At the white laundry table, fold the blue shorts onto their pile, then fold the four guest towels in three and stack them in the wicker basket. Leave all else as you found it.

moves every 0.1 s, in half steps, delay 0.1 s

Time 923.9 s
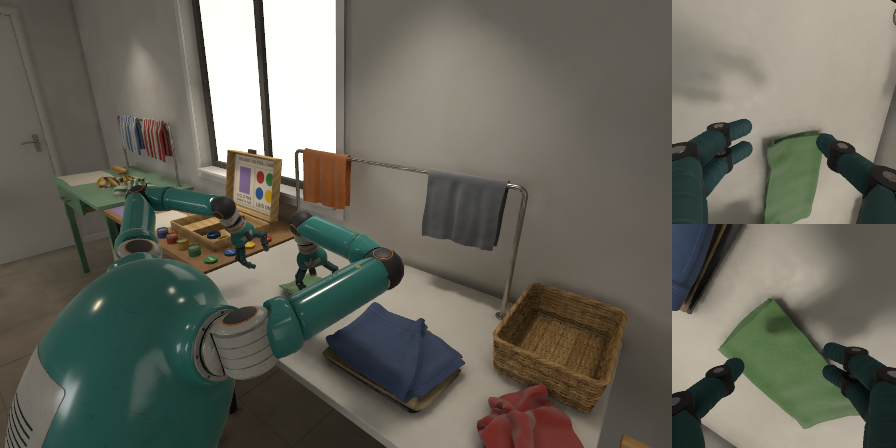C521 R487649497517597518402519490076t500452646i512546647m488546647e527598430 L431641534531588536558453566061t500540645i512462646m488462646e342590532

R501506520497530508500t500497500i500504500m500504500 L479484521498500501500t500503500i500497500m500497500
R500504524497530508500t500494500i500506500m500506500 L480482520498500501500
R499504527497530508500t500497500i500503500m500503500 L479482518498500501500t500503500i500497500m500497500
R501506528497530508500t500495500i500505500m500505500 L480484520498500501500
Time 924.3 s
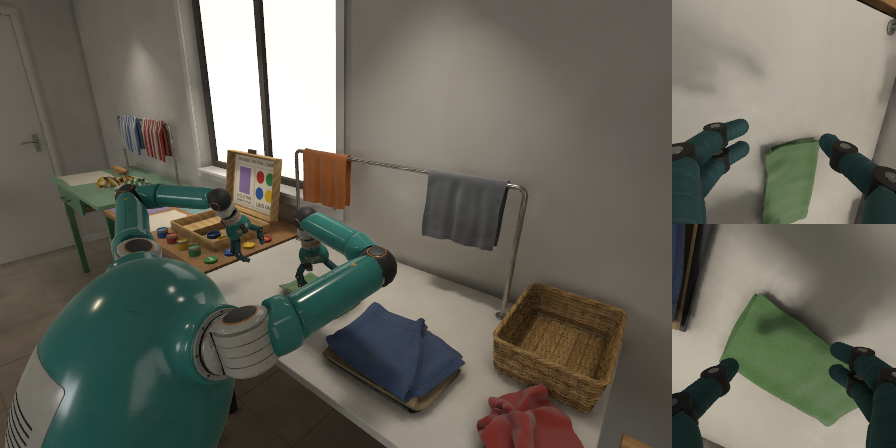C521 R487650502514598512402512512087t500447646i512552647m488552647e524599434 L427637539530589535559454567066t500542645i512459646m488459646e337588529

R501508528497530508500t500497500i500503500m500503500 L481484521498500501500t500503500i500497500m500497500
R499510530497530508500t500495500i500505500m500505500 L481484521498500501500
R500512531497530508500t500497500i500503500m500503500 L482486518498500501500t500503500i500497500m500497500
R500514531497530508500t500496500i500504500m500504500 L482486518
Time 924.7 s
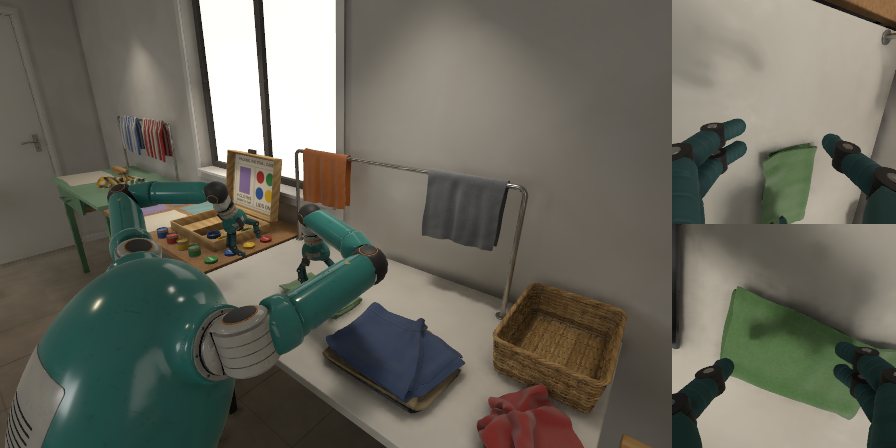C521 R487652508510599506406507534096t500443646i512556647m488556647e519601439 L423634543529590534559456568071t500545645i512457646m488457646e332587526

R500516531497528508500 L483488520498500501500t500503500i500497500m500497500
R499516533498528510500t500496500i500504500m500504500 L483488520
R500518534499528508500 L483488520498500501500t500503500i500497500m500497500
R500520534498526507500t500496500i500504500m500504500 L484490519
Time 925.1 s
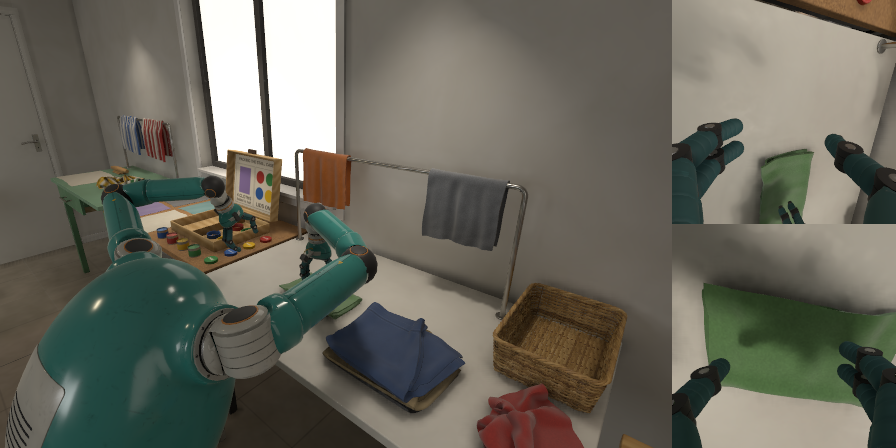C521 R487655515503600502416502554103t500439646i512560647m488560647e514604445 L419631547528590533559457568077t500548645i512454646m488454646e329587524

R500520531497524505500 L486492517498500501500t500501500
R500514518498516504500 L494496511
R500504506
R500500500
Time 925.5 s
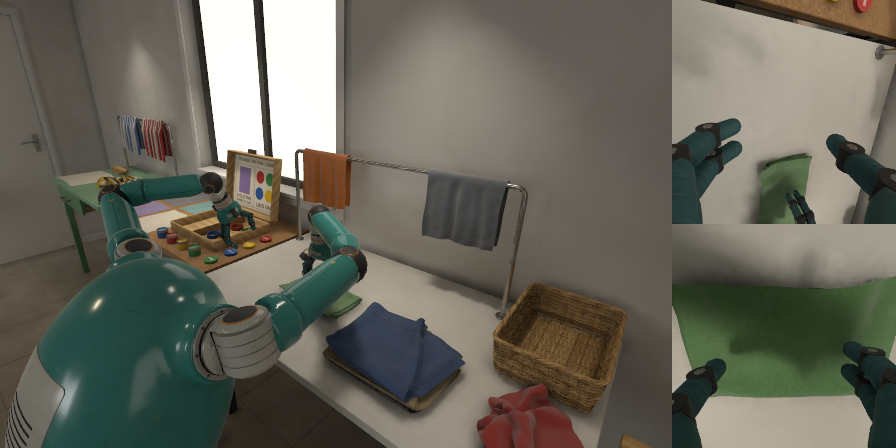C521 R487659520500600499425500566109t500436646i512563647m488563647e508606449 L417629550528591532560458568080t500549645i512452646m488452646e327586523

hold
R500502500
R503518500
R504534499
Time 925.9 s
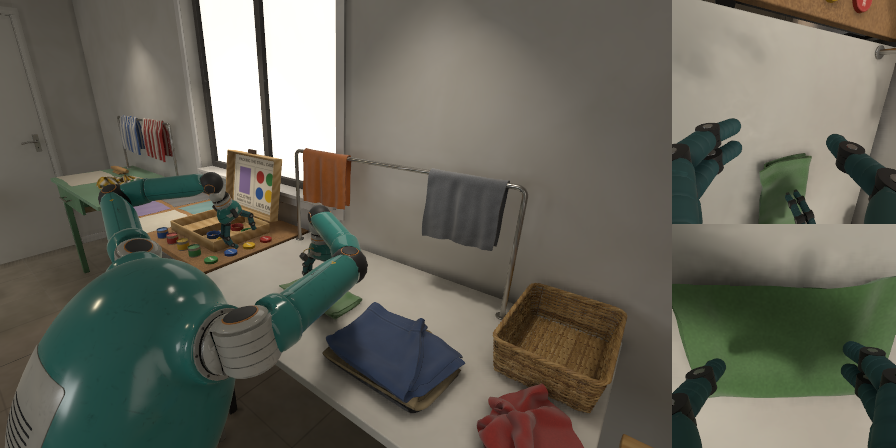C521 R487659520500600500425500566110t500436646i512563647m488563647e508606449 L417629550528591532560458568080t500549645i512452646m488452646e328586523

R504540499502498499500 L500500500
R503536500e504512499
R503522500
R501506502
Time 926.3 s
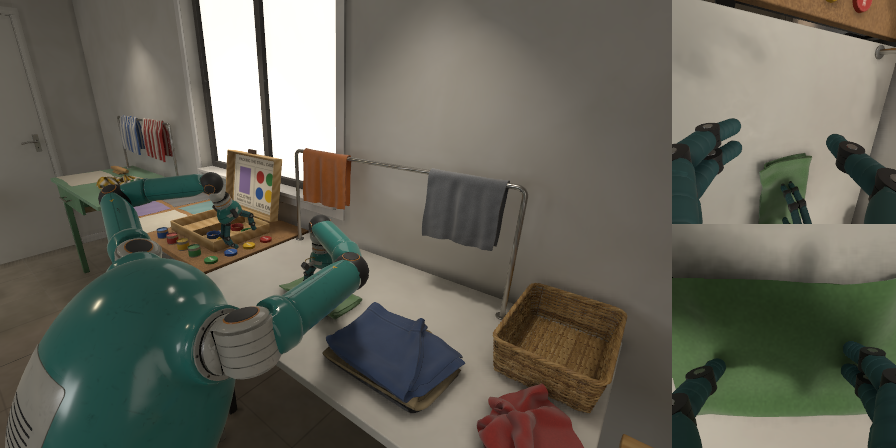C521 R488668520500600500424500565110t500436646i512563647m488563647e509610448 L417630550528591532560458568080t500549645i512452646m488452646e328586523

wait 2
L500500500
R500502500
R500504500
R500504500
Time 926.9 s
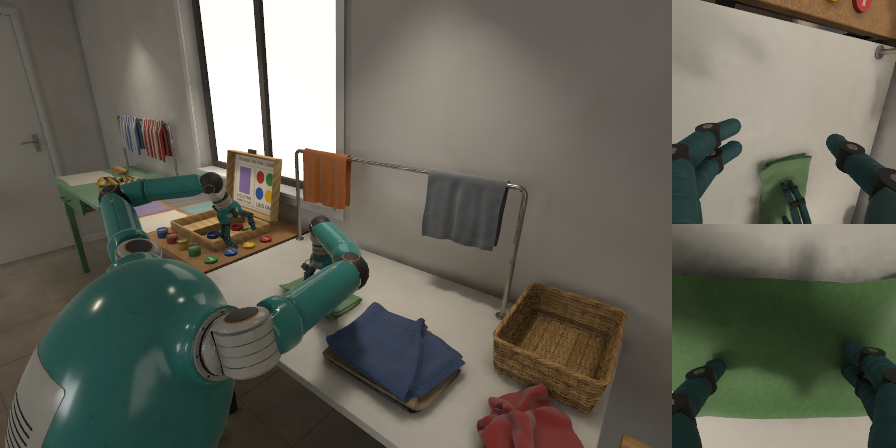C521 R488668520500600500424500565110t500436646i512563647m488563647e509610448 L417629550528591532560458568080t500549645i512452646m488452646e328587523

R500504500
hold
R500502500i500500499m500500499
R500502500
hold
Rm500501500
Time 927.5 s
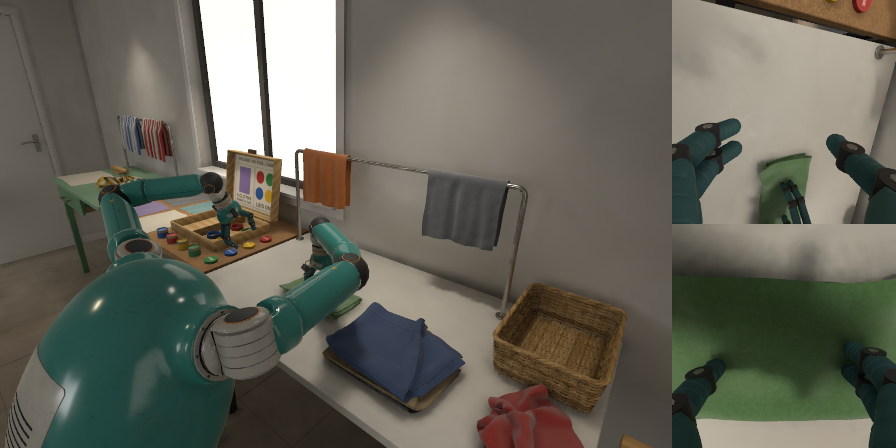C521 R488669520500600501424500565110t500436646i512563646m488563646e509611448 L417629550528591532560458568080t500549645i512452646m488452646e328587523

hold
R499502498500498500500
R495502494500492500500
R490502488500484500500
R486502483500480500500i500500501
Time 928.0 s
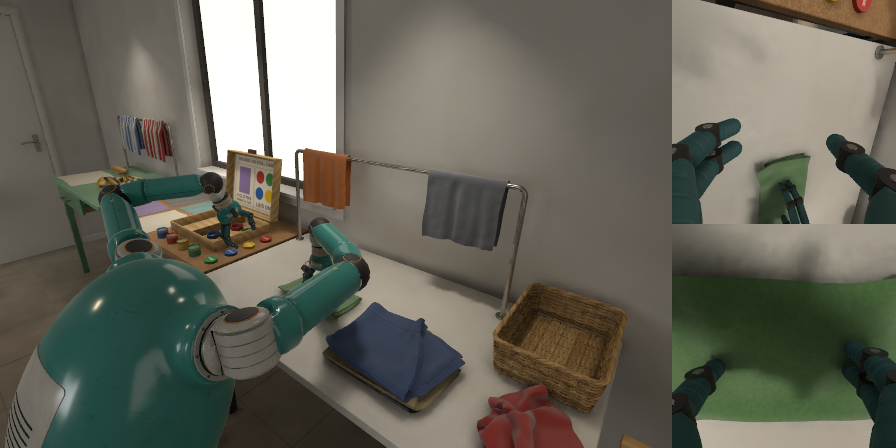C521 R487669520500600501421500562110t500436646i512563646m488563646e510611448 L417629550528591532560458568080t500549645i512452646m488452646e328587523

R484502482499478498500
R484504482499478498500t500501499
R484504482498476501500
R486502481498476501500m500499500
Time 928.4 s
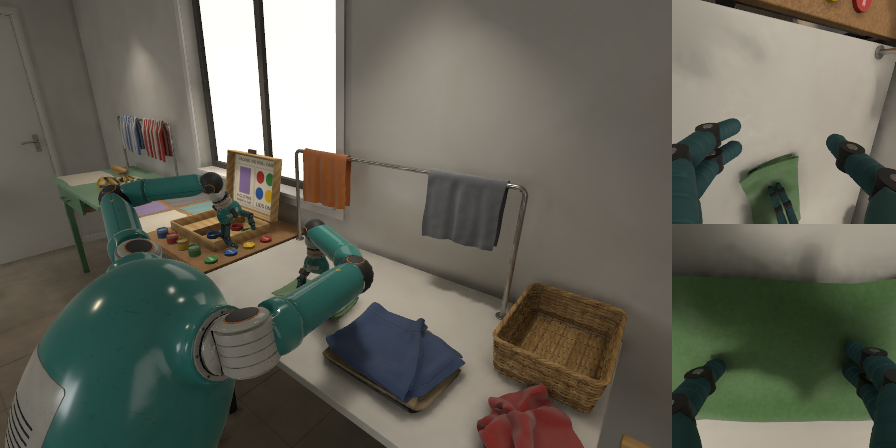C521 R483669516501600501412500548111t500436645i512564647m488564646e512611446 L417629550528591532560458568080t500549645i512452646m488452646e328587523

R485504479499476498500
R482504479499476498500i500499500
R482502479498474501500t500500501
R483502480498474501500i500499500
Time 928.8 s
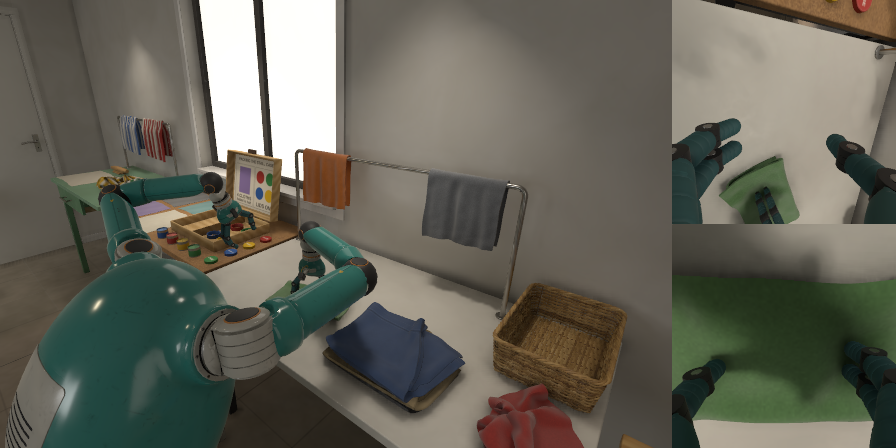C521 R480669511500600501405500531110t500436645i512564647m488563646e514612445 L417629550528591532560458568080t500549645i512452646m488452646e328587523

R485504479499476498500i500499500
R483504480499476498500
R484504482499476498500
R484504482500476500500
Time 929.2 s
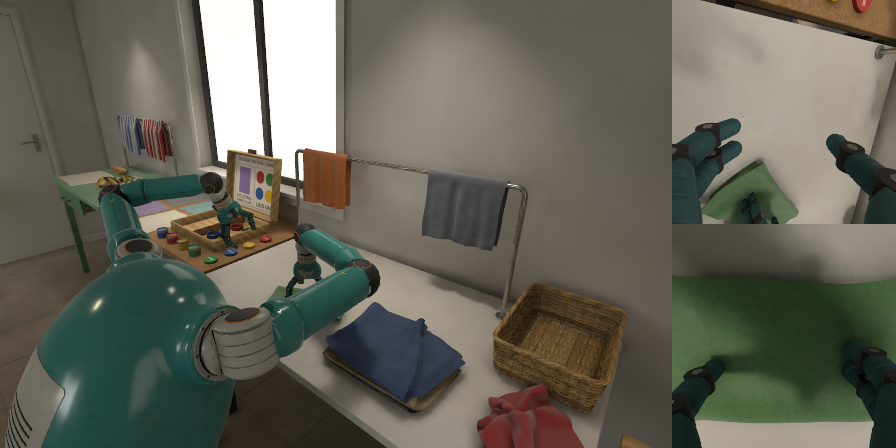C521 R476669507500600500401500513110t500435645i512563647m488563646e516612443 L417629550528591532560458568080t500549645i512452646m488452646e328587523

R484504482500476500500
R486504483497478500500
R487504485497482500500t500502501m500501501
R491504489500488500500
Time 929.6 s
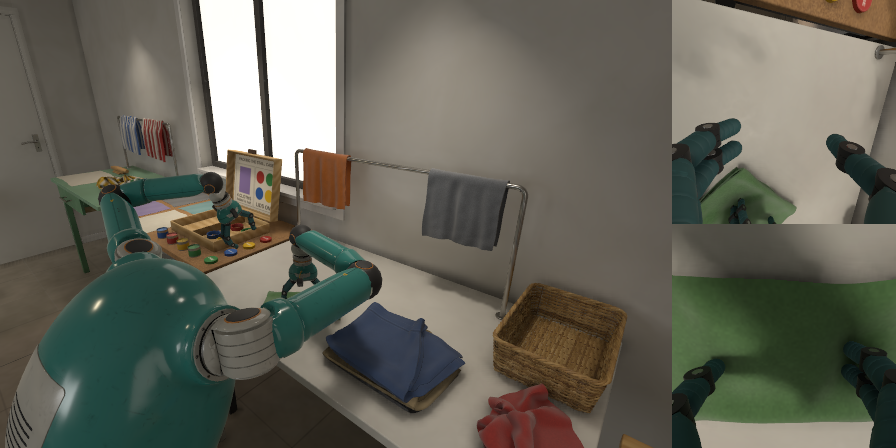C521 R473669503500600500400500496110t500435645i512563647m488563646e517613442 L417629550528591532560458568080t500549645i512452646m488452646e328587523

hold
hold
Rt500502500
R499504498m500500499
R493504492499492498500
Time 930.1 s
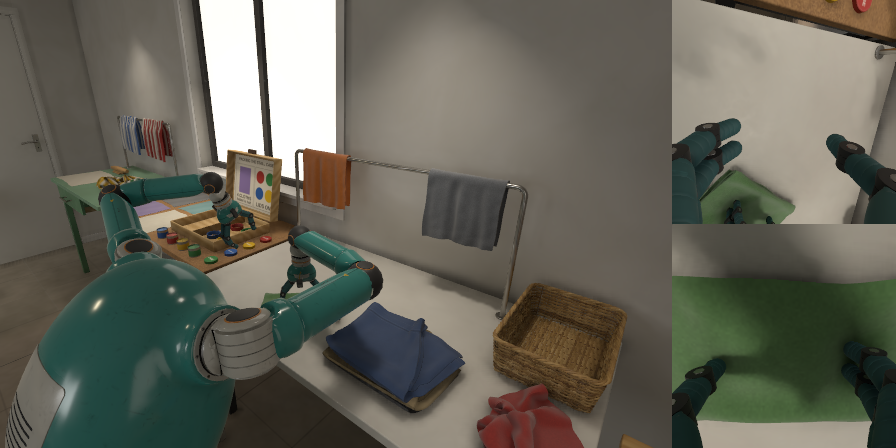C521 R473669502500600501400500493110t500436646i512563647m488563647e517613442 L417629550528591532560458568080t500549645i512452646m488452646e328587523

R488504486499482498500
R484502482499478498500
R483504480500478500500t500501500m500501500
R482504482500476500500
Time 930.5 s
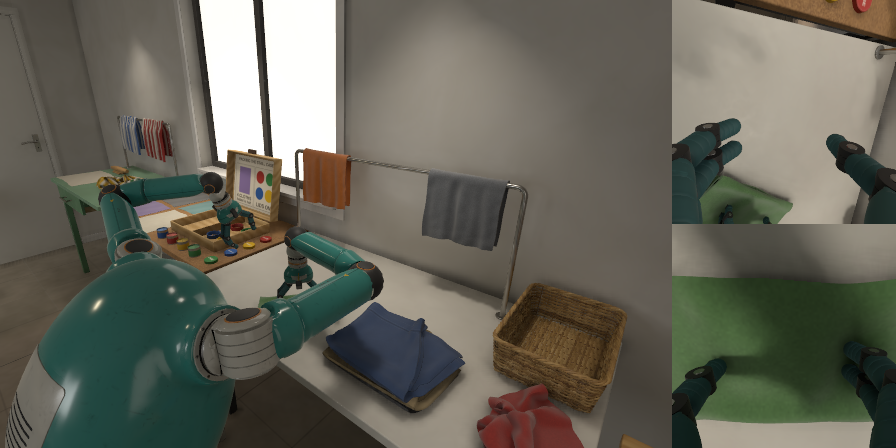C521 R470669499500600500402500480109t500436646i512563647m488563646e518613441 L417629550528591532560458568080t500549645i512452646m488452646e328587523

R483502480499476498500
R482502479499474498500
R480504477499474498500
R480504477500474500500
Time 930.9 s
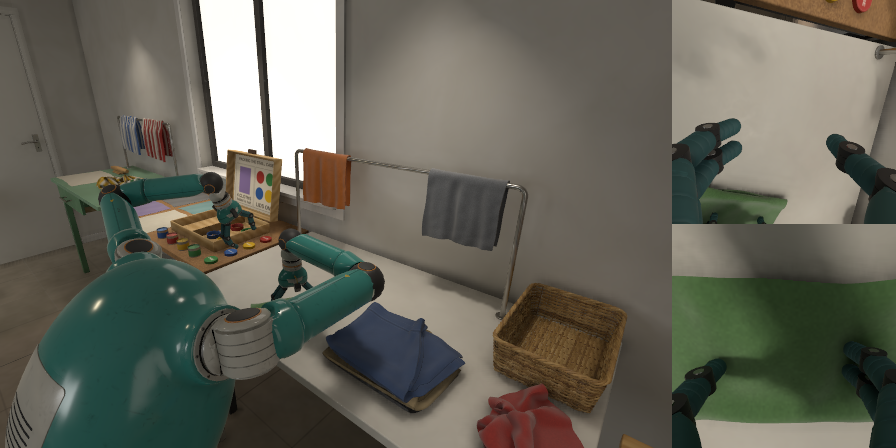C521 R466669495500600500407500462109t500436645i512563647m488563646e518613441 L417629550528591532560458568080t500549645i512452646m488452646e328587523

R482502479500474500500
R482502479499474498500t500500501
R482504479499474498500t500500501
R482504479500474500500t500501500
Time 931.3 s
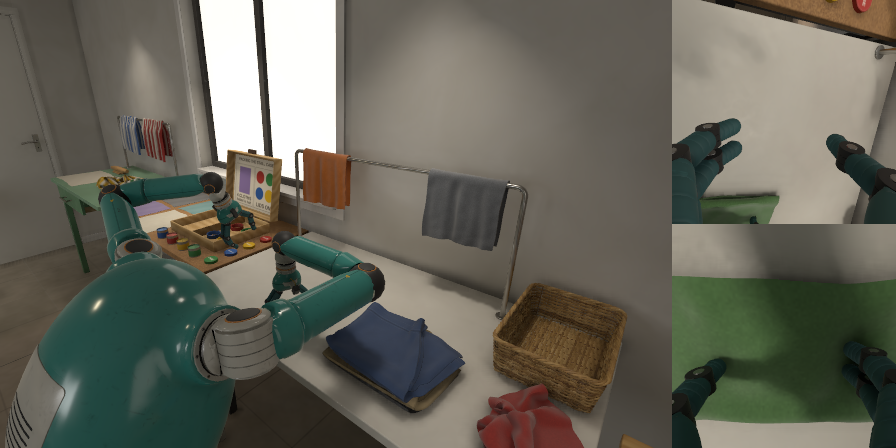C521 R462669490500600500416500445110t500436646i512563647m488563646e518613441 L417629550528591532560458568080t500549645i512452646m488452646e328587523

R482502479500474500500t500501499
R482502479499476498500
R483504480499476498500t500501500i500501500
R484504482500476500500
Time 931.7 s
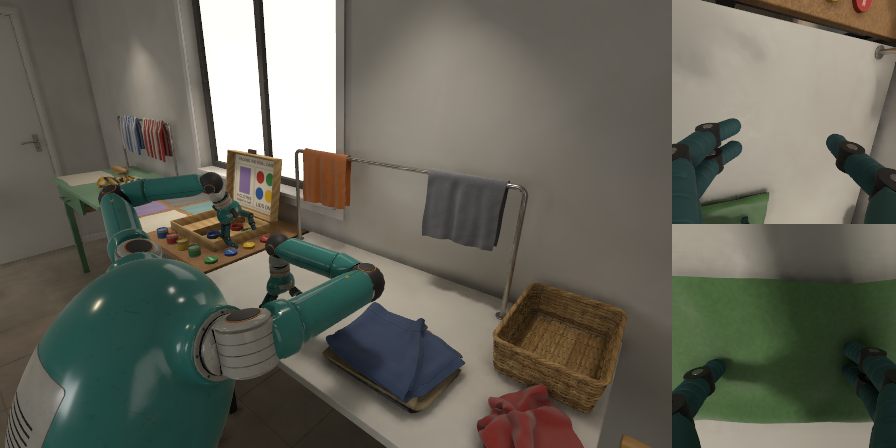C521 R458669486501600500428500431110t500436645i512563647m488563647e518614441 L417629550528591532560458568080t500549645i512452646m488452646e328587523

R486502483500480500500
R491502489502488499500
hold
hold
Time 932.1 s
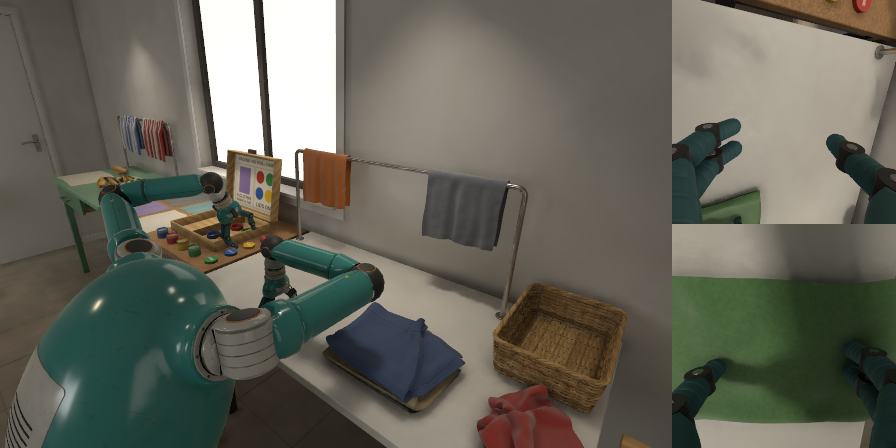C521 R456669483501600500437500422110t500436645i512563647m488563647e518614441 L417629550528591532560458568080t500549645i512452646m488452646e328587523

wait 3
Rt500500501
R500500500t500501500
R501488502503502497500t500508501i500494501m500494501
R503474503508502493500t500517502i500487502m500487502
R504462502511502491500t500529501i500477502m500477502
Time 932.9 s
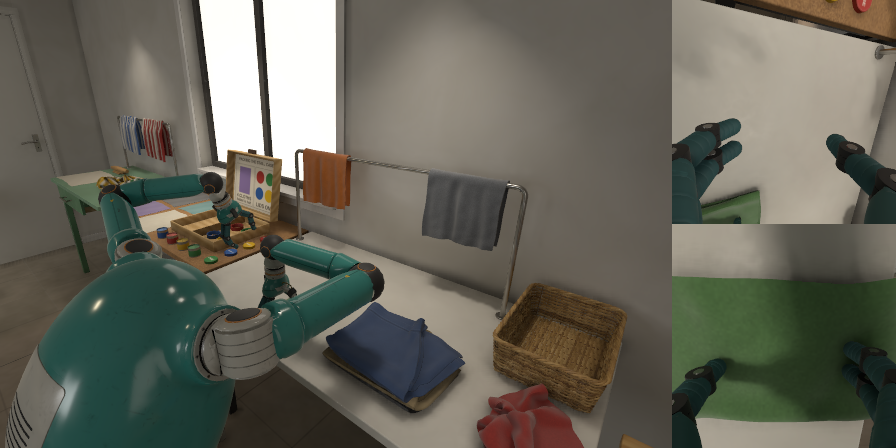C521 R456668483501600501437501423108t500438646i512563647m488563647e518613441 L417629550528591532560458568080t500549645i512452646m488452646e328587523

R504456502511504491500t500530499i500476501m500476501
R505458503509504492500t500490498i500503498m500503498
R503466503508502493500t500482498
R501480502505502496500
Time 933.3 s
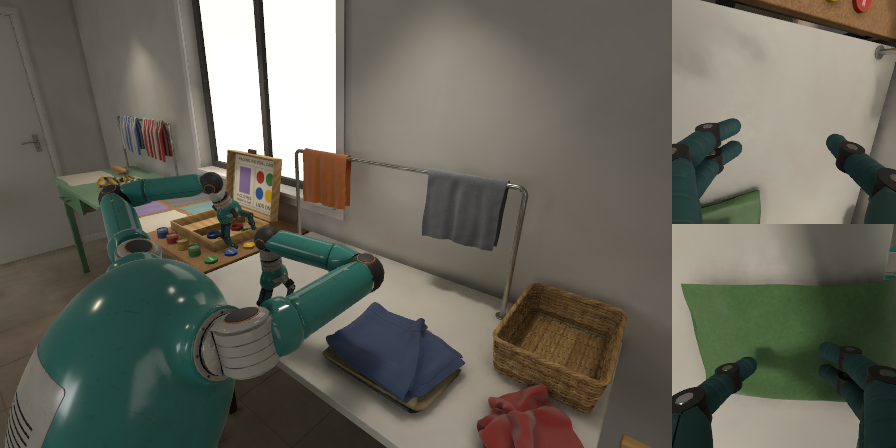C521 R457659483508599508435511424059t500464647i512541648m488541648e518607441 L417629550528591532560458568080t500549645i512452646m488452646e328587523

Rm500507499
Ri500503500
Rt500499500
hold
B496500500
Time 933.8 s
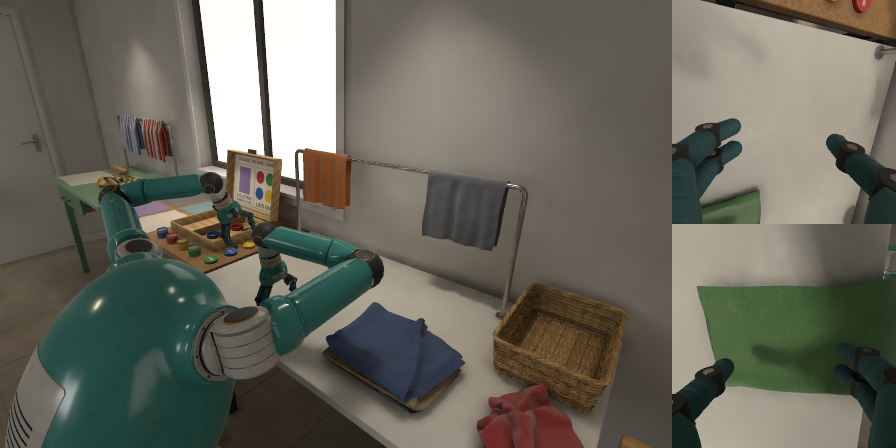C521 R458657484509599510435514425094t500444645i512555647m488555646e517605441 L417629550528591532560458568080t500549645i512452646m488452646e328587523

B486500500
B472500500
B459499501
B449499501
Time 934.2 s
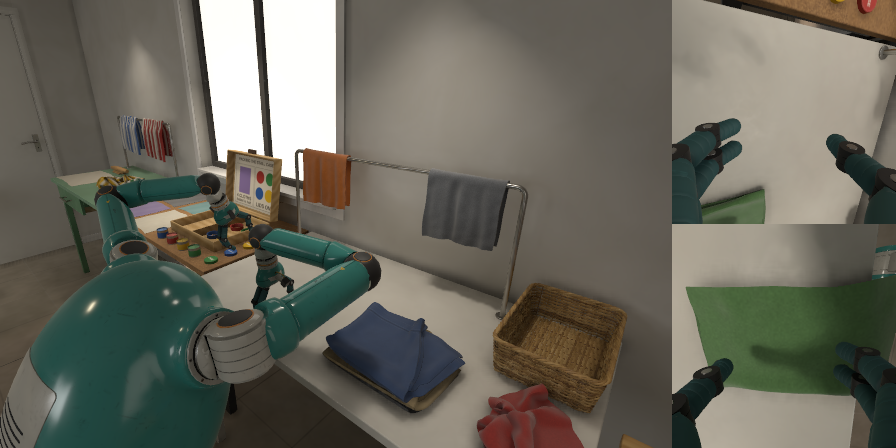C521 R454657480509599510435513425095t500443645i512556647m488555646e513605437 L413630547527591532560458568080t500549645i512452646m488452646e324587519

B443500501
B442500501
B445500501
B451500500
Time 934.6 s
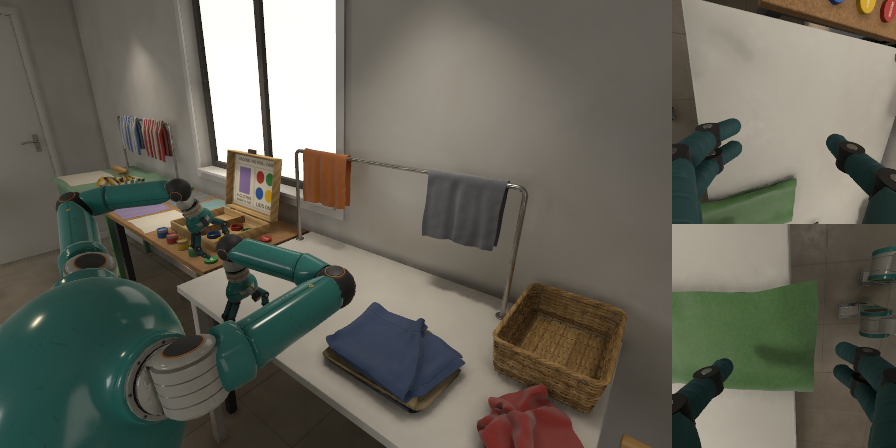C521 R438657461509599510435514425095t500443645i512556647m488555646e498605419 L396629527528591532559458568080t500549645i512452646m488452646e308587500

B461500500
B474500500
B488500500
hold
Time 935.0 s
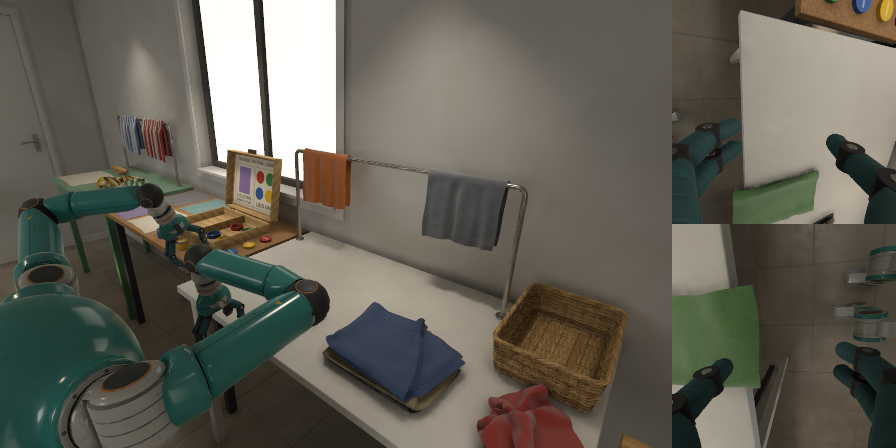C521 R425656447510599510435514425095t500443645i512556647m488555646e486605406 L384629513528590532559457568080t500549645i512452646m488452646e296587486

hold
hold
hold
hold
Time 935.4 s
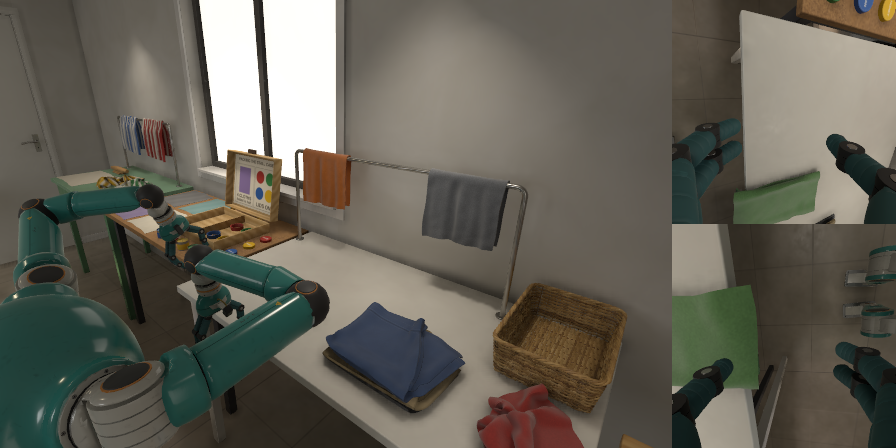C521 R426657448509599510435514425095t500443645i512556647m488555646e486605405 L385630514527591532559458568080t500549645i512452646m488452646e296587486

hold
hold
R501504502506500495500t500502500i500499500m500499500
R501508502512500490500t500503500i500497500m500497500
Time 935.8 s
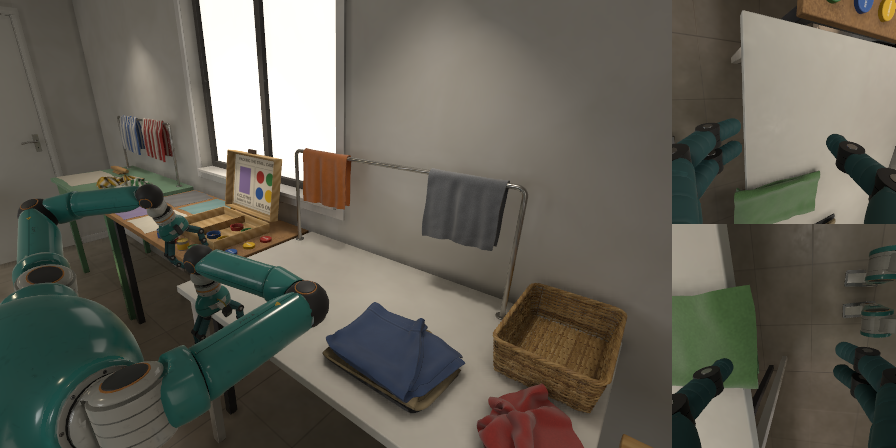C521 R426657447510599511435514425095t500443645i512556647m488555646e486605405 L385629514528591532559458568080t500549645i512452646m488452646e295587486

R501510502515500487500t500507501i500496501m500495501
R501510502517500486500t500503500i500497500m500497500
R503512503520500483500t500505500i500495500m500495500
R504514502521500482500t500514500i500488500m500488500
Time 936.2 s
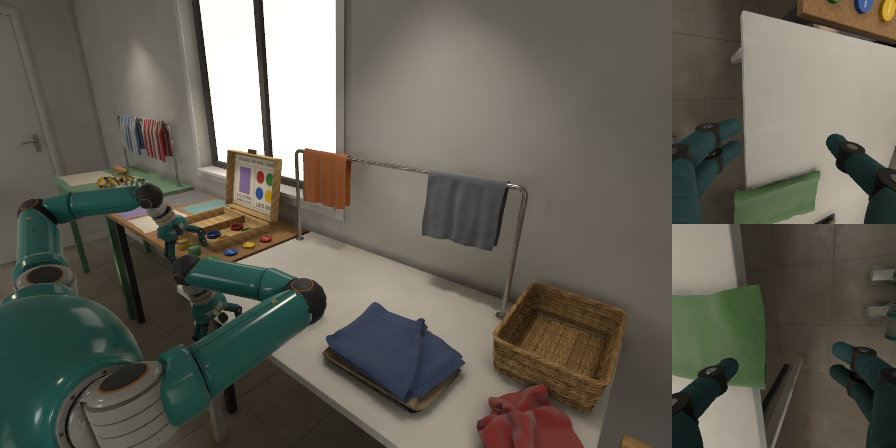C521 R426659448520595522438530428086t500448646i512552647m488551647e484604406 L385629514528591532559458568080t500549645i512452646m488452646e295587486

R504516502523500480500t500502500i500496500m500497500
R503516503524500479500t500500499i500497500m500498500e477480517
R503516503524500479500t500497500m500501500e472468519
R503516503524500479500t500503500i500494500m500493500e466466522
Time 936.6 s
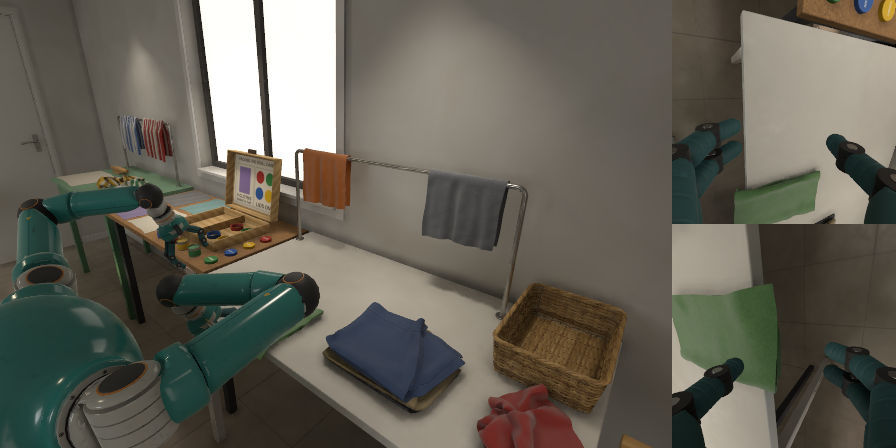C521 R428662449534586539444552435076t500452645i512546647m488546647e481602409 L385629514528591532559458568080t500549645i512452646m488452646e295587486

R504518505524500479500t500516499i500485498m500484498e458468525
R504518505524500479500t500504500i500496500m500496500e457474527
R504518502523500480500t500504500i500497500m500498500e447480527
R503514503521500482500t500498501i500503501m500504501e444476527
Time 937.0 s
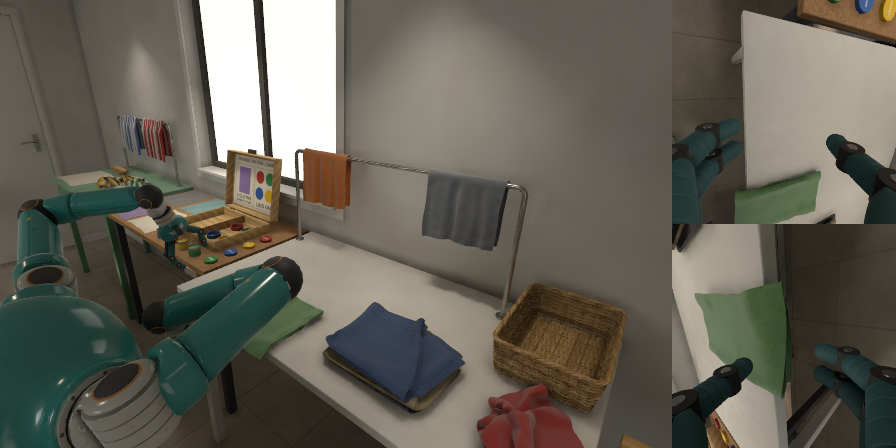C521 R429666450547570553454571447058t500461645i512537646m488536646e472596415 L385629514528591532559458568080t500549645i512452646m488452646e296587486

R501516502520500483500i500501500e444482527
R503514503518500484500t500501500i500499500m500499500e447492524
R503510503515500487500i500499500m500499500e448494519
R503510500512500490500e455498515
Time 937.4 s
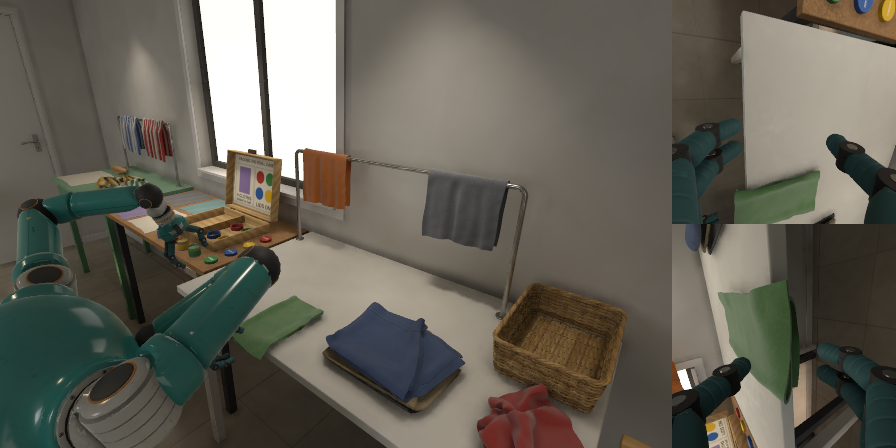C521 R430668451555555563464583458061t500460646i512539647m488538647e460592420 L385629514528591532559458568080t500549645i512452646m488452646e295587486

R503506500508500493500
hold
hold
hold
R510512515t500495500i500505500m500505500e494492500
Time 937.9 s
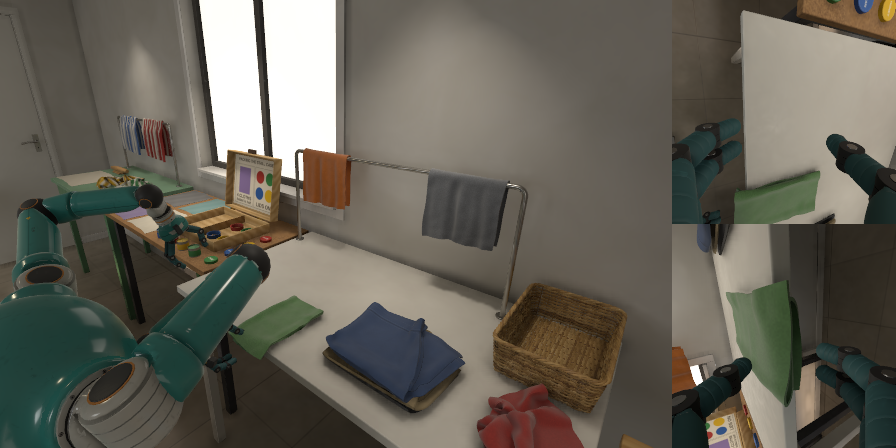C521 R431669451557550566467587462060t500461646i512538647m488538647e454592422 L385629514528591532559458568080t500549645i512452646m488452646e295586486

R522522529e492484499
R529520533e505488496
R529512533t500499500i500501500m500501500e513494494
R528504529
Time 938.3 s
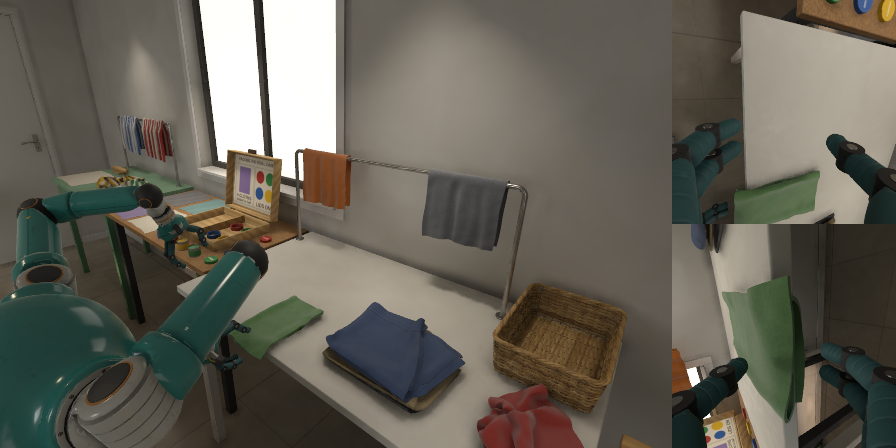C521 R435673456557550565467587462068t500457646i512542647m488542647e454590422 L385629514528591532559458568080t500549645i512452646m488452646e295586486

R522494526t500503500i500497500m500497500
R514486517t500508499i500495499m500495499
R508476509t500503500i500497500m500497500
R501474502t500502500i500498500m500498500
